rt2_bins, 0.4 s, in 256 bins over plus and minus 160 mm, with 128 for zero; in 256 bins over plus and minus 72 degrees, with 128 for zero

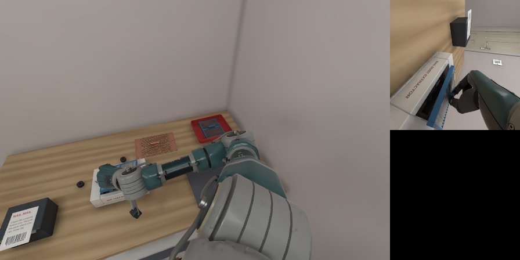R 518 -293 99, 45 -64 -63, 79 61 -5, 0, tips 16 37 124, 16 53 126, 7 45 63, -10 43 56, -22 42 51. Base. Head -64 44. Camera 88 -79 692, 31 -65 -69, -90 -43 0

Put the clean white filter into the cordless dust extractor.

0 128 129 127 130 126 131 255 128 128 128 128 128 128 128 128 128 128 128 128 128 128 128 128 128 128 128 128
